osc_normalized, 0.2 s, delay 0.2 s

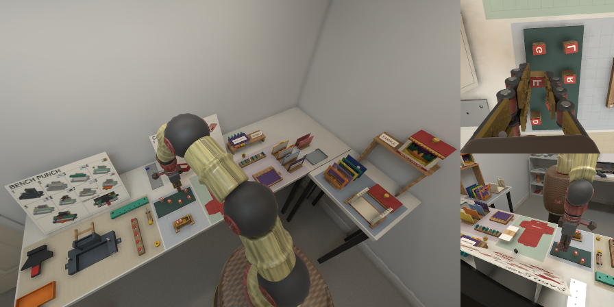R 653 123 85, 1 1 -100, -100 4 -1, 19. Camera 48 153 1007, 55 -34 -76, -52 -86 0

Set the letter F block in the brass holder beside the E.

[-0.310, 0.064, 0.003, 0.001, 0.028, -0.001, 0.78]
